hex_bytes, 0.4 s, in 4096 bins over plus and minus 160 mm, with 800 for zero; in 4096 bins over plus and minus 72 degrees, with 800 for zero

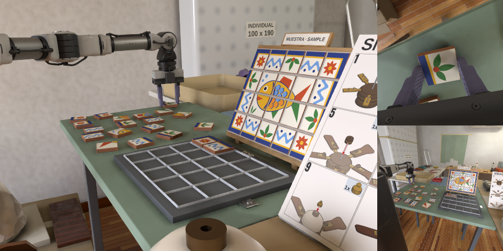R -83 263 1307, 1 100 1, 96 -1 29, 51. Base. Camera 285, -1 26 96, 100 4 0

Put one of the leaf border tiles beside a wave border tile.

6337CD68280B80396A96C800800800
